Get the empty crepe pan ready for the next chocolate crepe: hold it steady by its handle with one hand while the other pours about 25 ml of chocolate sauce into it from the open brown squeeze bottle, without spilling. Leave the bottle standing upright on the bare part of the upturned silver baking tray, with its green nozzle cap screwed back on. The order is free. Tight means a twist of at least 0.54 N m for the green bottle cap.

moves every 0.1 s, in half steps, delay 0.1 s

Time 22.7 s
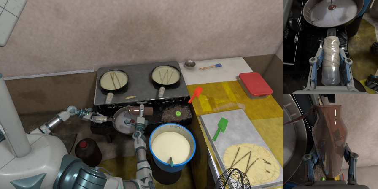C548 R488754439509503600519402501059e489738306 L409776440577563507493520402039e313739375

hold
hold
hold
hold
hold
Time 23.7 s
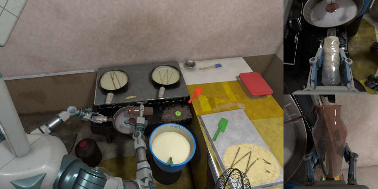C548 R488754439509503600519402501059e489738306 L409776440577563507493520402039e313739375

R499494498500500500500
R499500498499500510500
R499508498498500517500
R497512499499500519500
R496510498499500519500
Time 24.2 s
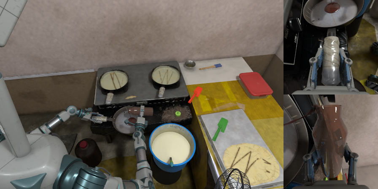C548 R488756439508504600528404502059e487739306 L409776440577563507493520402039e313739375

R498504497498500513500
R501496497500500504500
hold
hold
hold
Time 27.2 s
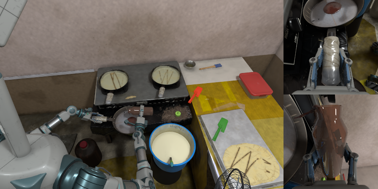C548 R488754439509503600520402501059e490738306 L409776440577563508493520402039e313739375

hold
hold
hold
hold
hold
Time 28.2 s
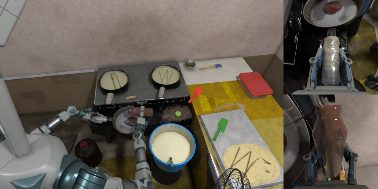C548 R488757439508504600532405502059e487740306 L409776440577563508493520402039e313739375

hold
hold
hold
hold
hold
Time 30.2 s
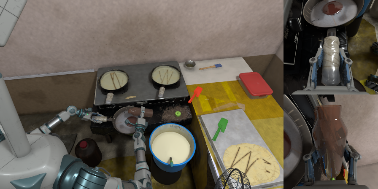C548 R487758439508505600535406502059e486740306 L409776440577563508493520402039e313739375

hold
hold
hold
hold
hold
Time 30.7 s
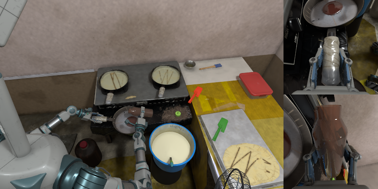C548 R487758439508505600535406502059e486740306 L409776440577563508493520402039e313739375

hold
hold
hold
hold
hold
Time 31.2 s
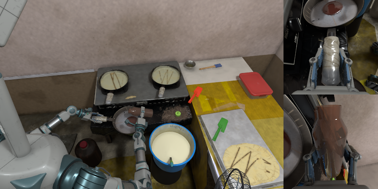C548 R487758439508505600535406502059e486740306 L409776440577563508493520402039e313739375

hold
hold
hold
hold
hold
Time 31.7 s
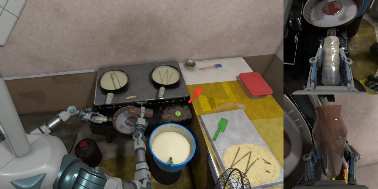C548 R487758439508505600535406502059e486740306 L409776440577563508493520402039e313739375

hold
hold
hold
hold
hold
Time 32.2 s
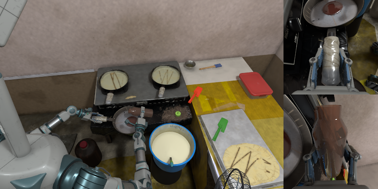C548 R487758439508505600535406502059e486740306 L409776440577563508493520402039e313739375

hold
hold
hold
hold
hold
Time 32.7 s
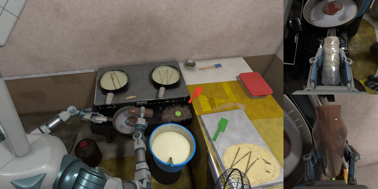C548 R487758439508505600535406502059e486740306 L408776440577563508493520402039e313739375

hold
hold
hold
hold
hold
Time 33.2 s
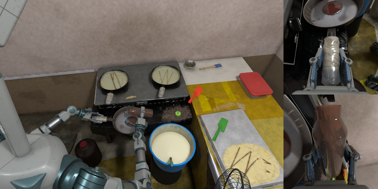C548 R487758439508505600535406502059e486740306 L408776440577563508493520402039e313739375

hold
hold
hold
hold
hold
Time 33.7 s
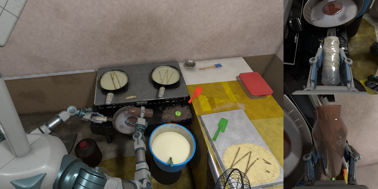C548 R487758439508505600535406502059e486740306 L408776440577563508493520402039e313739375

hold
hold
hold
hold
hold
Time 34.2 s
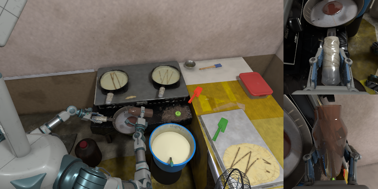C548 R487758439508505600535406502059e486740306 L408776440577563508493520402039e313739375

hold
hold
hold
hold
hold
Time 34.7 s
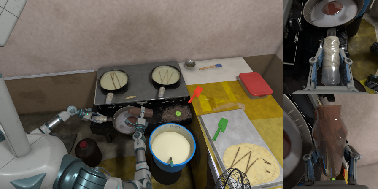C548 R487758439508505600535406502059e486740306 L408776440577563508493520402039e313739375

hold
R495488496500500504500 L499496498500500500529
R491484492499500510500
R486478487498498517500 L496492498
R480472482498498524500 L489486497
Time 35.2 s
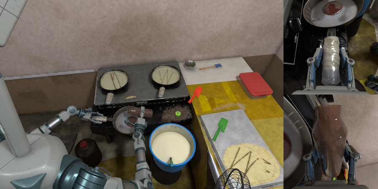C548 R486756438508506600540408502059e491738305 L408775440577563507493520402064e313739375

R474466478497498530500 L477472497
R471464478497498534500 L466456494
R470464476495498535500 L466442490499500505500
R471464478497498534500 L473432486495500512500
R471464478498496536500 L493424481493498520500
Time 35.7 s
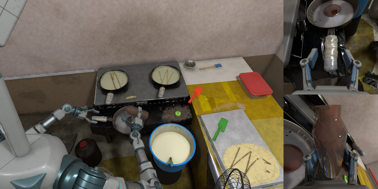C548 R479748433504512599566425506059e500731302 L401765438575565507493519402068e305735376

R471466478498496536500 L511422475493498527500
R471472478497498534500 L522420474491496533500
R470478476497498534500 L527420470489496537500
R470482476498498536500 L530420471489496537500
R471486478496498537500 L527420475489496537500
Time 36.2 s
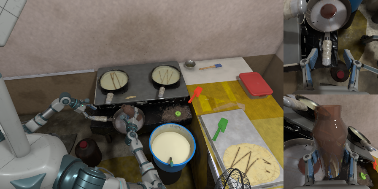C548 R471742426497515599588453510059e503730298 L405744432554584504493509401068e315728393

R471488478496498537500 L522420487492498537500
R473488477498498536500 L515422503493500536500e584440576
R471488478499498533500 L506424522498504536500e561412580
R471488478498498532500 L495428540501506537500e537388580
R476488482497500527500 L487432549501508534500e528384567
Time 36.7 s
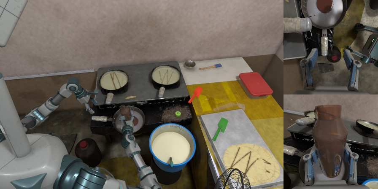C548 R463740421489516598598486513059e501732293 L409724433523597500492501400068e332708414

R480492486498500520500 L485440550503508529500e526400549
R489494493500498512500 L486452540503506521500e521422532
R495494496500498504500 L490466527502502515500e514442520
R498494497499500503500 L494480513502502508500e507462512
L498492504e501480506
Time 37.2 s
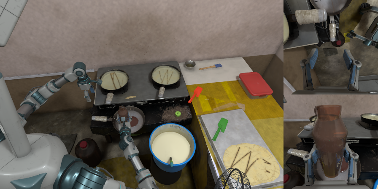C548 R460739418486516598599500514059e500733292 L407712444501600500487500401068e336688422

L499496498500500500500
L499496498
hold
hold
hold
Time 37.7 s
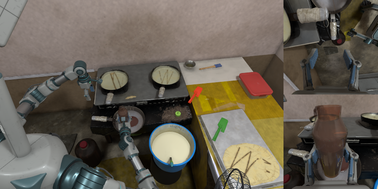C548 R460739418487516598599500514059e500733292 L407712444500600500487500401068e335688423

hold
R499496498
hold
hold
R499496498
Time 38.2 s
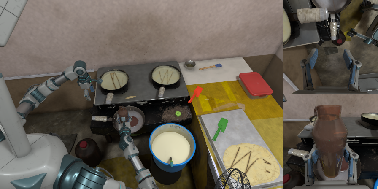C548 R460739418487516598599500514059e500733292 L407712444500600500487500401068e335688423

hold
hold
hold
hold
hold
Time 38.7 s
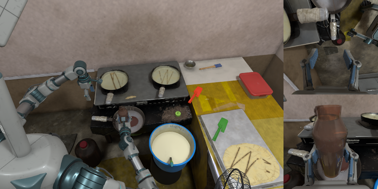C548 R460739418487516598599500514059e499733292 L407712444500600500487500401068e336688423

hold
hold
hold
hold
hold
